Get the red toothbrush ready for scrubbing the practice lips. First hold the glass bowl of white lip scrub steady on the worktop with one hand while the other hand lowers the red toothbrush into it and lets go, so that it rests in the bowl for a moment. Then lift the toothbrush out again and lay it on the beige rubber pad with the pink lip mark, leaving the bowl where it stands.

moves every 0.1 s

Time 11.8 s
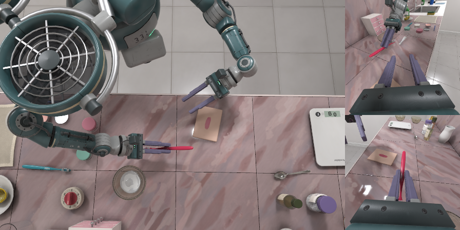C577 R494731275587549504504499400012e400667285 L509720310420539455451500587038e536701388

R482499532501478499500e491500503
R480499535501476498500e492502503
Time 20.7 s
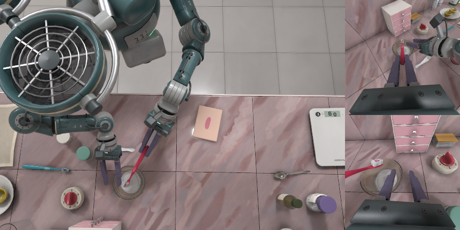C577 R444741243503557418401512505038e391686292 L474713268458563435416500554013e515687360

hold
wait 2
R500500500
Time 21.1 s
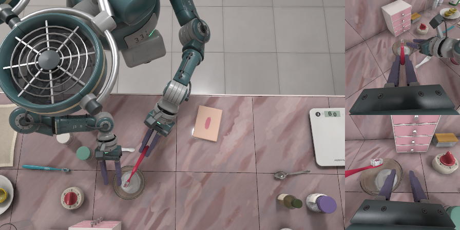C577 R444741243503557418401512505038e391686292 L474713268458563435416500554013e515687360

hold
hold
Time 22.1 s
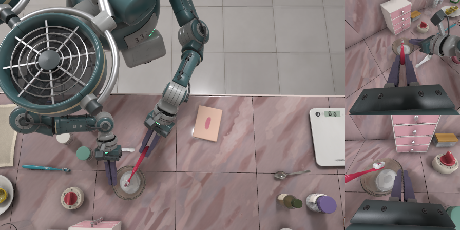C577 R444741243503557418401512505004e391686292 L474716268458564435416500554013e514688360

L499526501503499498500
L499527501503499498500
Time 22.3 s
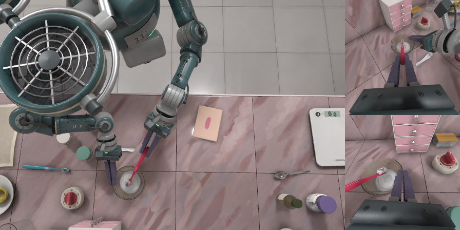C577 R444741243503557418401512505004e391686292 L474722268460566436416500554013e513690360

L498523500
L498517499
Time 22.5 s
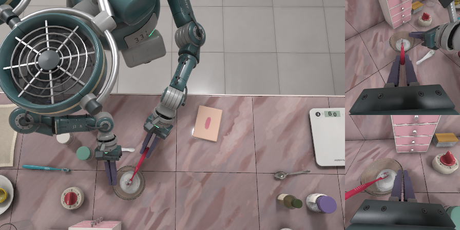C577 R444741243503557418401512505004e391686292 L473726268460566437415500553013e512691360

L499512498
L499508498498500501500
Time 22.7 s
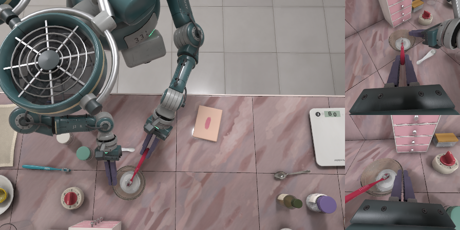C577 R444741243503557418401512505004e391686292 L473728268460566437415500553013e511692360

L499506498497500502500
L498507497495500504500
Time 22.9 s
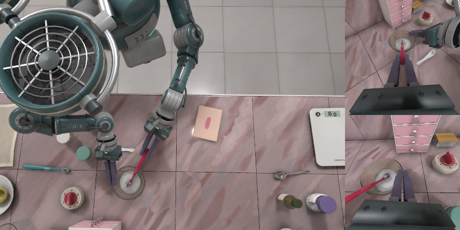C577 R444741243503557418401512505004e391686292 L473729268459564435415500553013e510694360

L498508496494500504500
L499507497494500504500
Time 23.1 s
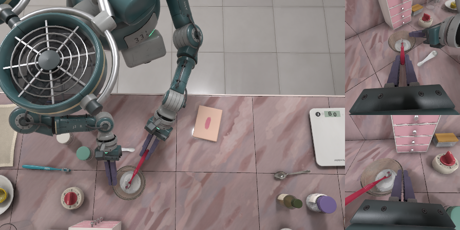C577 R444741243503557418401512505004e391686292 L472731267457560432415500553013e510696361

L499504498495500503500
hold
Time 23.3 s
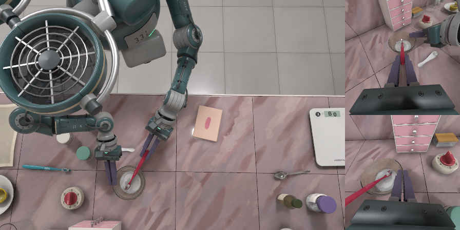C577 R444741243503557418401512505004e391686292 L472732266456557430415500553013e510698362

L499500500499500500525
hold
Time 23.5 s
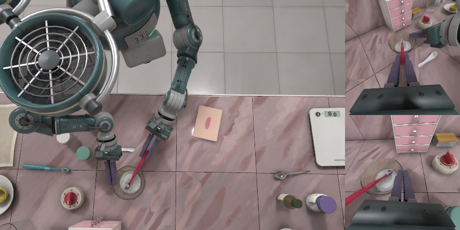C577 R444741243503557418401512505004e391686292 L472732266456557430415500553013e510698363

L500501500
hold
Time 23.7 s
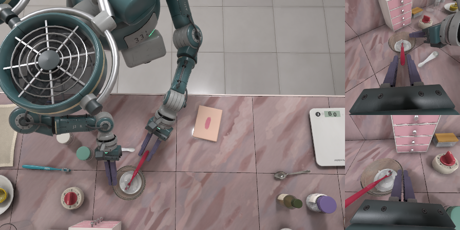C577 R444741243503557418401512505004e391686292 L472732266456557430415500553028e510698363

L500500500
hold
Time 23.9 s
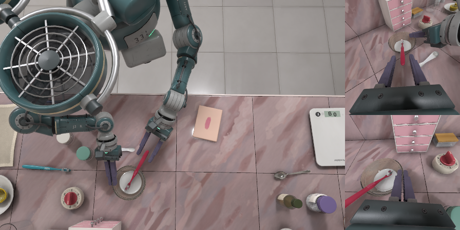C577 R444741243503557418401512505004e391686292 L472732266456557430415500553038e510698363

hold
hold
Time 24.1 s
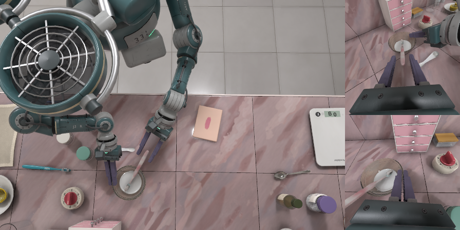C577 R444741243503557418401512505004e391686292 L472732266456557430415500553038e510698363

L501497501501500500500
L502494503503500498500
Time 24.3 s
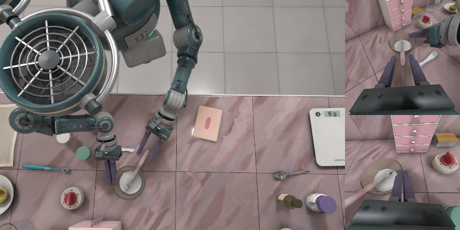C577 R444741243503557418401512505004e391686292 L472731267456557431415500553038e510698363

L504489505505500497500
L505486507507500496500
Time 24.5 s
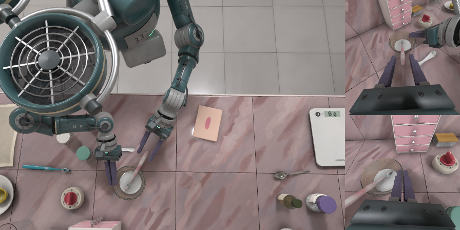C577 R444741243503557418401512505004e391686292 L473729268458561433415500553038e511696362

L505486507506500496500
L504489505505501496500
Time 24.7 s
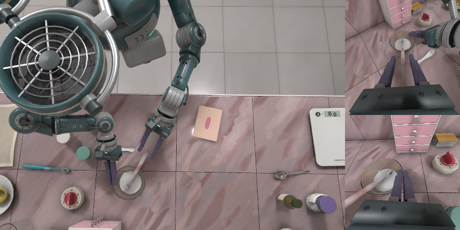C577 R444741243503557418401512505004e391686292 L474726269459565436415500553038e512694361

L502494503
hold
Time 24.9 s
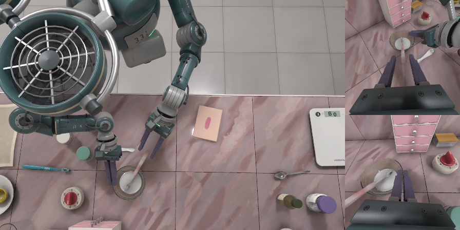C577 R444741243503557418401512505004e391686292 L475725270460567437416500554038e513692361

hold
hold
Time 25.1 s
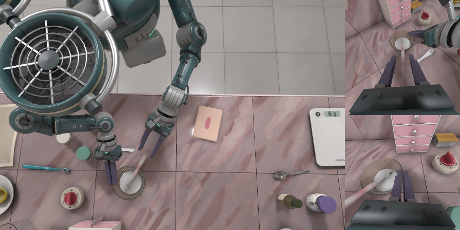C577 R444741243503557418401512505004e391686292 L474725270460567437416500554038e513692361

hold
hold
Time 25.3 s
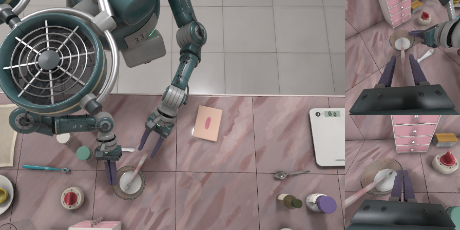C577 R444741243503557418401512505004e391686292 L474725270460567437416500554038e513692361

hold
hold
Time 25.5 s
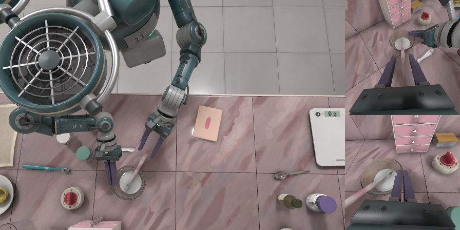C577 R444741243503557418401512505004e391686292 L474725270460567437416500554038e513692361

hold
hold
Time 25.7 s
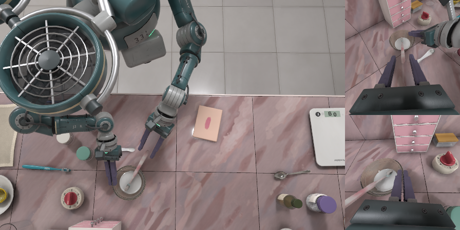C577 R444741243503557418401512505004e391686292 L474725270460567437416500554038e513692361

hold
L498503498
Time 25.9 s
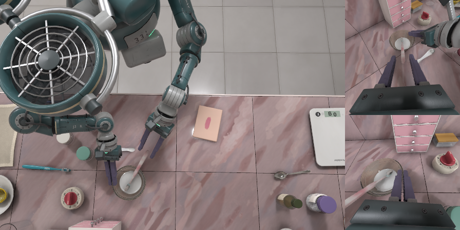C577 R444741243503557418401512505004e391686292 L474725270460567437416500554038e513692361

L496507495
L495513493500499500500
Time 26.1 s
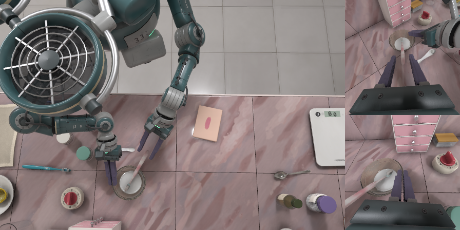C577 R444741243503557418401512505004e391686292 L473727268460567437416500554038e511692360

L495515493
L496514495
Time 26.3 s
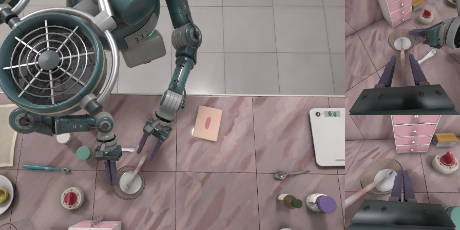C577 R444741243503557418401512505004e391686292 L473730267460567437415500553038e509693359

L498510497
L499506498
